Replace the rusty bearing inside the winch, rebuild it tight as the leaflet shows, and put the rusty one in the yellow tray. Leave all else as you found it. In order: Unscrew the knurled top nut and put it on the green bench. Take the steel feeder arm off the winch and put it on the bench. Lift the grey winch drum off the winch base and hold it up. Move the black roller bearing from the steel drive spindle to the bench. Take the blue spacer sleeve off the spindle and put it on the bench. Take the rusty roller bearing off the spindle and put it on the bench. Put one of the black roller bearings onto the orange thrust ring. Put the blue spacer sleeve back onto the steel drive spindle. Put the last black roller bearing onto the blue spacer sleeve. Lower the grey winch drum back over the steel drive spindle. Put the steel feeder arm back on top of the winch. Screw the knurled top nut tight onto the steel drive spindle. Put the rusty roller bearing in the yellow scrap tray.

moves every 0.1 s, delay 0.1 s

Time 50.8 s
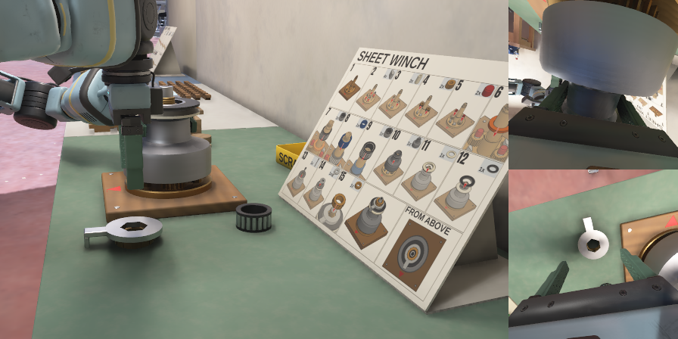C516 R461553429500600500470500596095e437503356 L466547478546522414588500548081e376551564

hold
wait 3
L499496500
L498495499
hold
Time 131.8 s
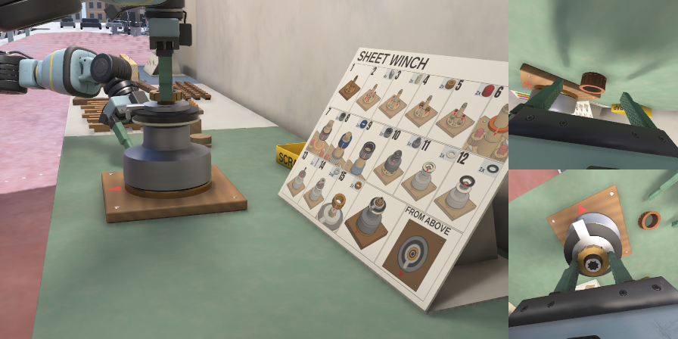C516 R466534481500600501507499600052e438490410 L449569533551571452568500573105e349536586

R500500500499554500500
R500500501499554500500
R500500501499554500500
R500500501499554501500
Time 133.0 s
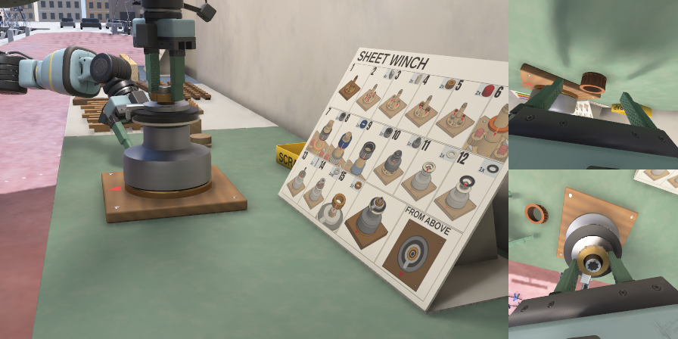C516 R465534480501600500557500418052e435483410 L449569533551571452568500573105e349536586

R502501501500554501500
R502501501500554501500
R502501501500554500500
R502501500500554500500
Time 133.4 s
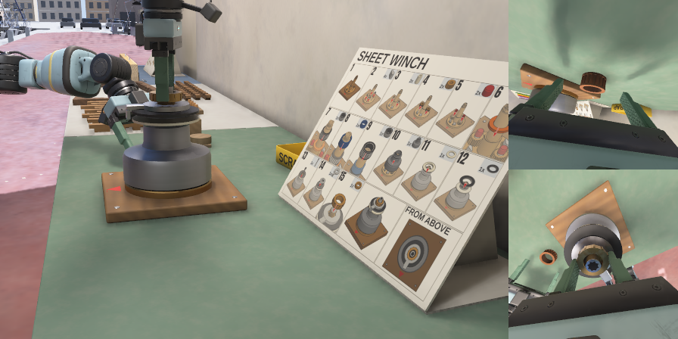C516 R465534481500600500479500402052e433480411 L449569533551571452568500573105e349536586

R502501500500554500500
R502501500500554500500e494490504
R502501500500554500500
R501501500499554500500
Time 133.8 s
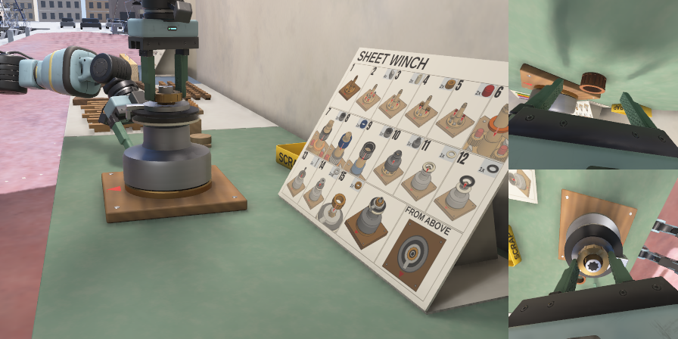C516 R465534481500600500414500449052e431476412 L449569533551571452568500573105e349536586

R501501500499545500500
R501501500499525500500
hold
hold
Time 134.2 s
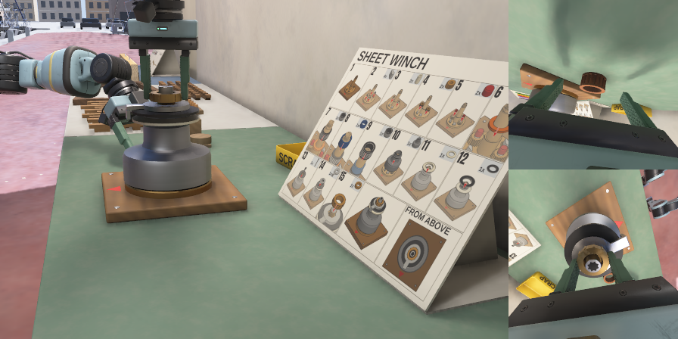C516 R465534481500600501400500499052e430474413 L449569533551571452568500573105e349536586

R501501499499500500514
R501501499499499500510
hold
R500500500500500500500
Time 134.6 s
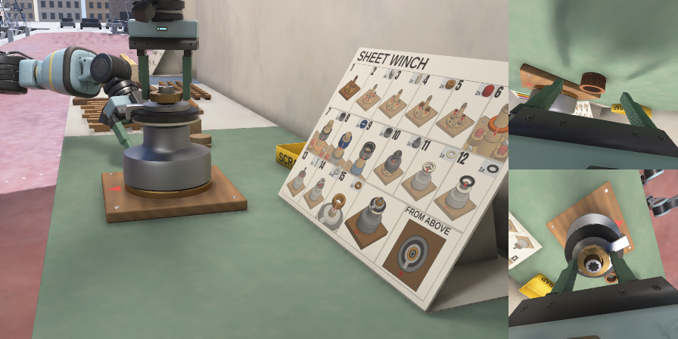C516 R466534481500600500400500499062e430474413 L449569533551571452568500573105e349536586

R499500501500499500500
R499500500500481500500
R500500500500459500500
R501500500500449500500
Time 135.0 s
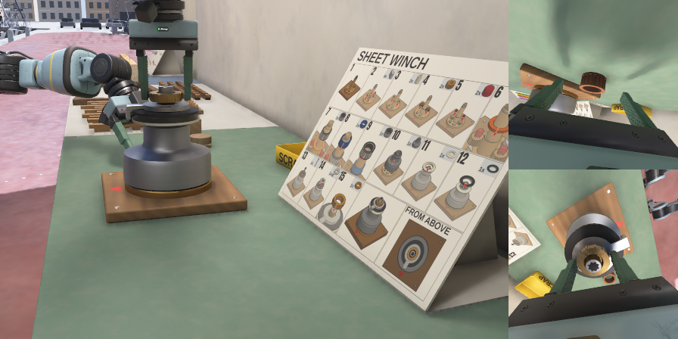C516 R466534481500600500402500478062e431475412 L449569533551571452568500573105e349536586

R500500500500447500500
R500500500500446500500
R500500500500446500500e504506499
R500500500500446500500
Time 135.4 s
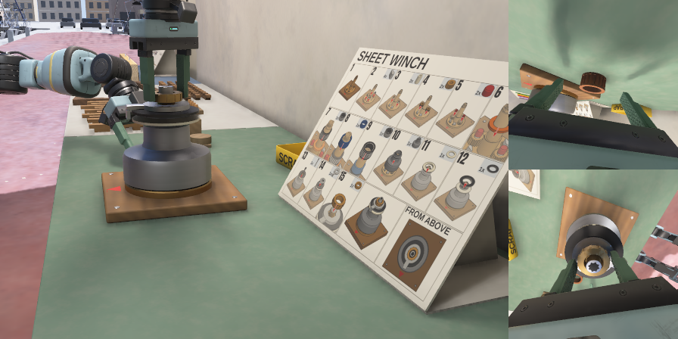C516 R466534481500600500448500414062e433479411 L449569533551571452568500573105e349536586

R500500500501446501500
R500501500500446501500
R500500500500446500500
R499500500500446500500
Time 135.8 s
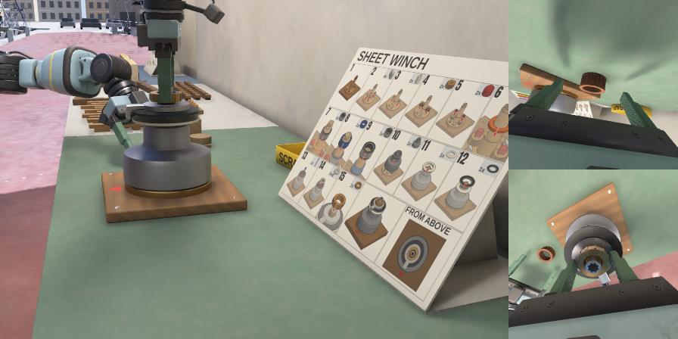C516 R466534481499600500518500402062e435482411 L449569533551571452568500573105e349536586

R500500500501446500500e502504498
R500500500501446500500
R500499500500446500500
R500500500500446500500
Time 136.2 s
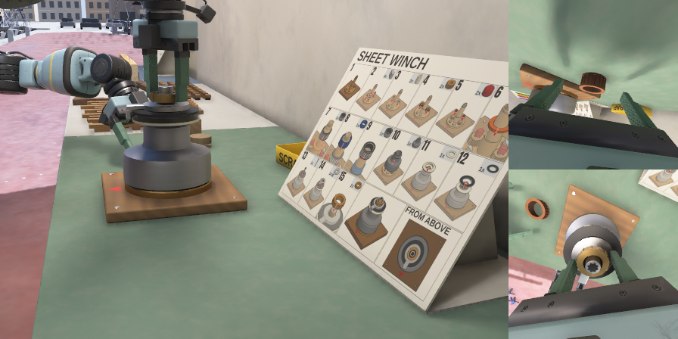C516 R466534481500600500589500455062e436485410 L449569533551571452568500573105e349536586

R500501500501446500500
R500500500500446500500
R501499500500447500500
R500500500500447500500e501503499
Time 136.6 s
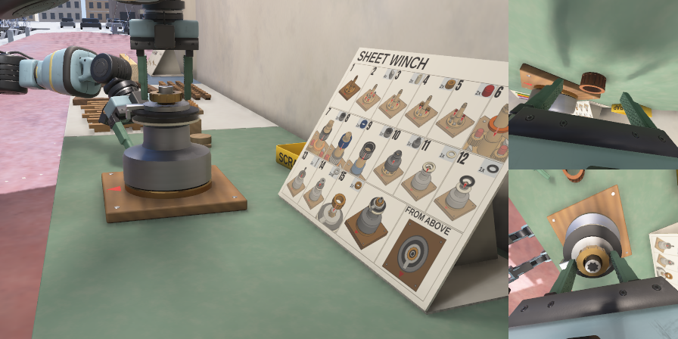C516 R466534481500600500594500535062e437488410 L449569533551571452568500573105e349536586

R500501500500446500500
R500500500500446500500
R500500500500446500500
R500500500500445500500
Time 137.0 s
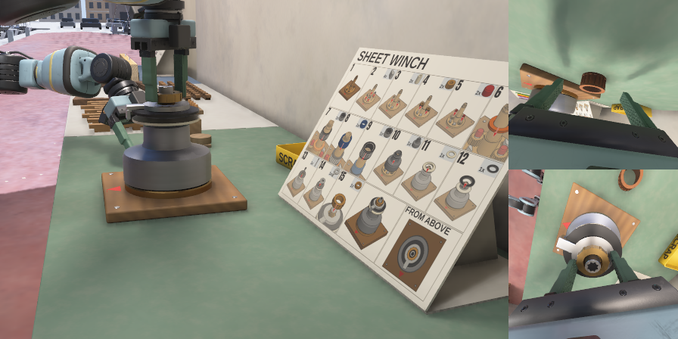C516 R466534481501600500538500592062e438490410 L449569533551571452568500573105e349536586

R500500500500446501500
R500500500500446501500e500502500
R500500500500446500500
R500500500501446500500
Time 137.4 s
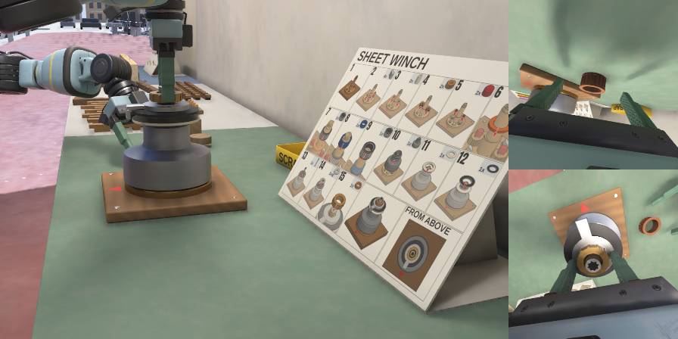C516 R466534481500600500459500591062e439492410 L449569533551571452568500573105e349536586

R500500500500447500500
R500500500500465500500
R500500501500486500500
hold
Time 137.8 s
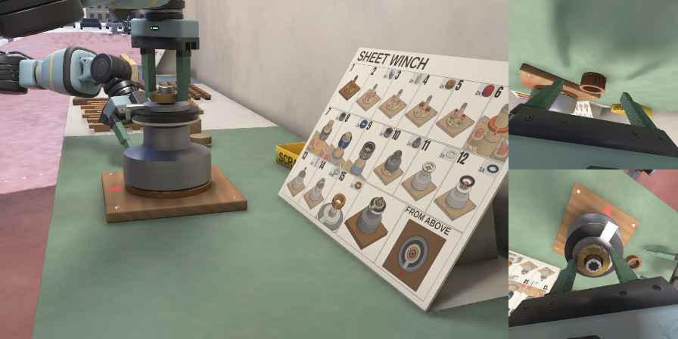C516 R466534481500600500413500549062e439494410 L449569533551571452568500573105e349536586

hold
R500500500500500500460
R500500500500500500460
R500500500500501500460
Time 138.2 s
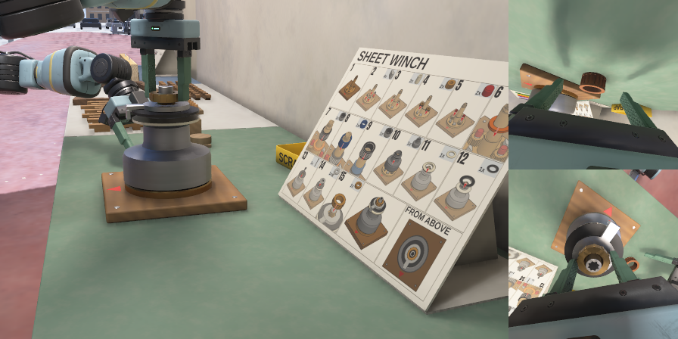C516 R466534481500600500413500549053e439494410 L449569533551571452568500573105e349536586

R500500499500501500490
R500500499500501500490
R500500500500518500490
R500500500500540500500
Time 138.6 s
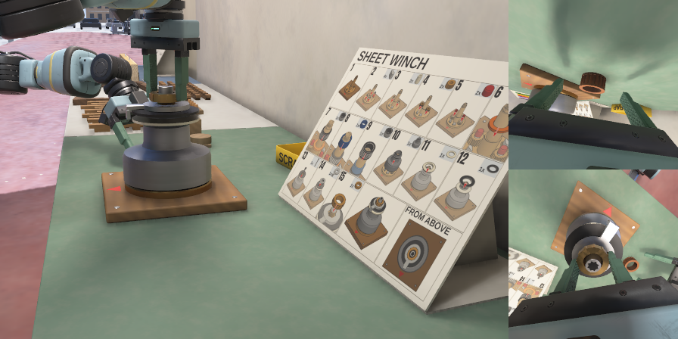C516 R466534481500600500413500549052e439494410 L449569533551571452568500573105e349536586

R500500500500552500500
R500500500500554500500e498492498
R500500500499553500500
R500500500499555500500
